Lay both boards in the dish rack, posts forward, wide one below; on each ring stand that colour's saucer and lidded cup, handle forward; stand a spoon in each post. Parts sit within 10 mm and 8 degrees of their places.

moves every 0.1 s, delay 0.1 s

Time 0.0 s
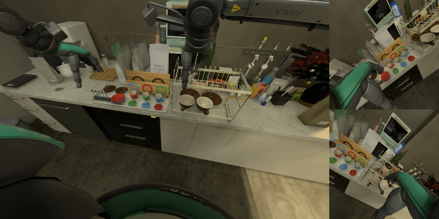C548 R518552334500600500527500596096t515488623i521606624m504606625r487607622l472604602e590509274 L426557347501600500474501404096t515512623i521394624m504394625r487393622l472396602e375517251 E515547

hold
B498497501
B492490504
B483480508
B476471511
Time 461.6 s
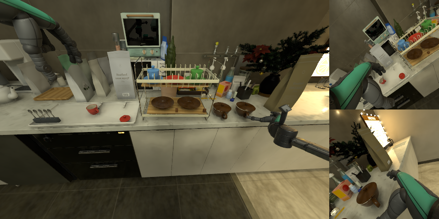C537 R630597365487539591599496515096t515474615i521620616m504621617r488621613l472617592e624556239 L437518320500598517499517402076t515499625i524408625m507408625r490460566l479461560e377526255 E500530

R507509504502503503500
hold
hold
hold
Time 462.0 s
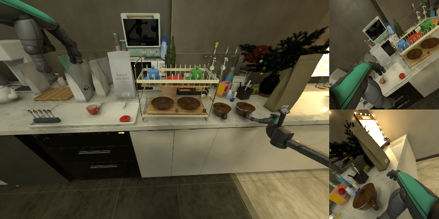C537 R633601367489536593599500511096t515474615i521620616m504621617r488621613l472617592e621562240 L437519320500598517499517402076t515499625i524408625m507408625r490460566l479461560e377526254 E500530

hold
hold
R500504516e490518511
R500508531e479534523
R498511541e470540532
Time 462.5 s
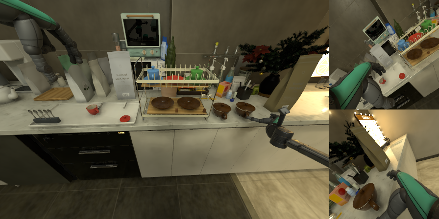C537 R633601369490536593599500511096t515474615i521620616m504621617r488621613l472617592e620564241 L437518320500598518499518402076t515499625i524408625m507408625r490460566l479461560e377526255 E500530

R498510541500500500500e467534535
R497508539e466527535
R496506534e468517535
R496504530
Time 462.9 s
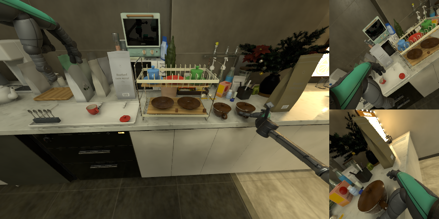C537 R632605385489536593599500512096t515474615i521620616m504621617r488621613l472617592e608578254 L437518320500598517499517402076t515499625i524408625m507408625r490460566l479461560e377526254 E500530

R496501526
R497501516500500500500
hold
hold
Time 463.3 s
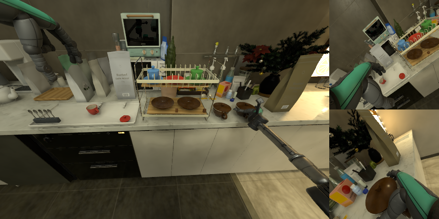C537 R631606395489536593599500512096t515474615i521620616m504621617r488621613l472617592e599579265 L437518320500598518499518402076t515499625i524408625m507408625r490460566l479461560e377526254 E500530

R500499500
hold
hold
Rt500504503i500493505m500494504r500495504l500495504
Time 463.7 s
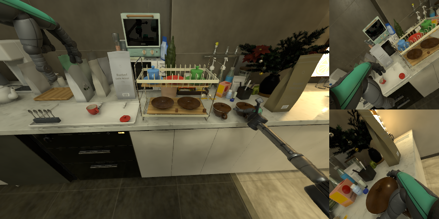C537 R631606395489536593599500512096t515474615i521620616m504621617r488621613l472617592e599579266 L437518320500598518499518402076t515499625i524408625m507408625r490460566l479461560e377526255 E500530

Rt500511507i500487508m500489508r500490507l500490508
Rt500511507i500486508m500488508r500488507l500490508
Rt500506503i500489504m500487504r500487505l500490507
Rt500494495i500499499m500486501r500488502l500490506
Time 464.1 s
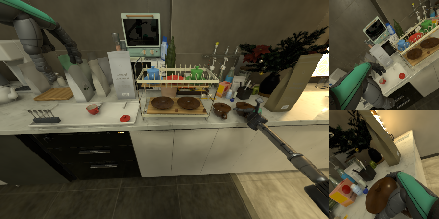C537 R631606395489536593599500512096t515480620i521611622m504611624r488611619l472609599e599579266 L437518320500598517499517402076t515499625i524408625m507408625r490460566l479461560e377526255 E500530

Ri500502499m500488500r500490501l500492505
Rm500488500r500489500
Rt500506503i500498501m500499501r500500501l501500500
Rt501522508i500488503m500496501r500504500
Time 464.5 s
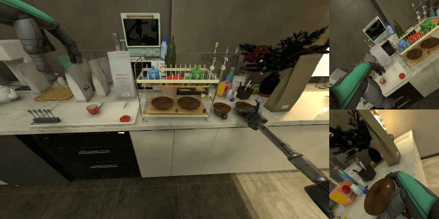C537 R631606395489536593599500512096t515474615i521610622m504596625r488597621l472599605e599579266 L437518320500598517499517402076t515499625i524408625m507408625r490460566l479461560e377526254 E500530

Rt502537509i499480504m500492500
Rt502536507i499481503m500485499
Rt502532507i499480504m500481499
Ri500476505m500477499
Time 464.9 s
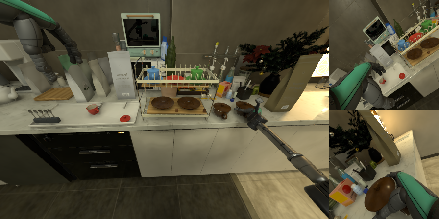C537 R631606395489536593599500512096t515484618i521609622m504604625r488601621l472600605e599579266 L437518320500598518499518402076t515499625i524408625m507408625r490460566l479461560e377526255 E500530

Rt502529507r500493501
Rt502529508
Ri499475505r500495501
Rt502529508r500498500
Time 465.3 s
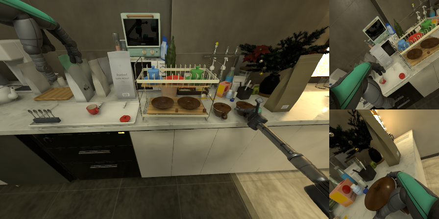C537 R631606395489536593599500512096t514483617i521609622m504604625r487599622l473600605e599579266 L437518320500598517499517402076t515499625i524408625m507408625r490460566l479461560e377526255 E500530

hold
hold
hold
Rt503529510r501500500
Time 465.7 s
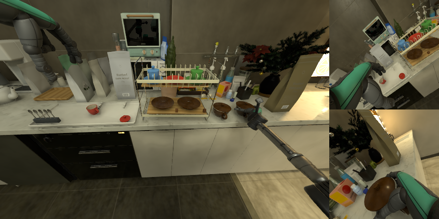C537 R631606395489536593599500512096t514481616i521608622m504603625r487599621l473600605e599579266 L437518320500598517499517402076t515499625i524408625m507408625r490460566l479461560e377526255 E500530

R501501499
hold
hold
Rt499529505m501480499r500498501
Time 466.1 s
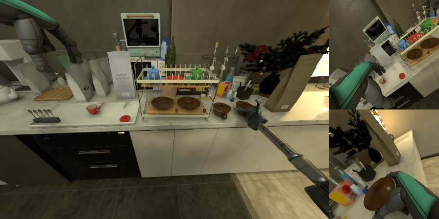C537 R631606395489536593599500512096t516483620i521606623m504601625r488599621l473600605e599579265 L437518320500598517499517402076t515499625i524408625m507408625r490460566l479461560e377526255 E500530

Rt499532502i500472504m501475497r500493501l500498501
Rt500543503i500469501m500471496r500494501l500493503
Rm500471496r500496500l500489504
Rr500496500l500490503
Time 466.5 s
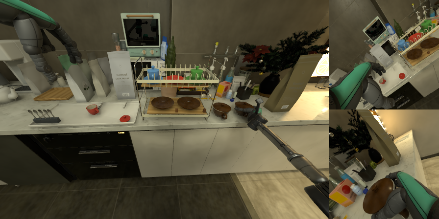C537 R631606395489536593599500512094t516489623i521600625m504595626r488594622l472597606e599579266 L437518320500598518499518402076t515499625i524408625m507408625r490460566l479461560e377526255 E500530

Rt500544504
Ri499473501r500496500
Rt499544504m501474496r500496499
R500498500
